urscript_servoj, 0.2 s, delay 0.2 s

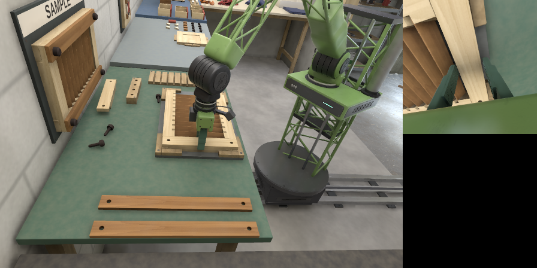R joints -9 46 97 0 37 38, 891 125 35, 0 0 -100, 49 87 0, 50. Torso joints 608. Base. Camera 1294 645 564, -49 -63 -60, -83 54 11
servoj([-0.1495, 0.7989, 1.6966, -0.0024, 0.6474, 0.6611])
rq_move(134)
set_torso([0.608])
set_base([0.000, 0.000, 0.0000])

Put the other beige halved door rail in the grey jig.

servoj([-0.1495, 0.7365, 1.6691, -0.0020, 0.7379, 0.6606])
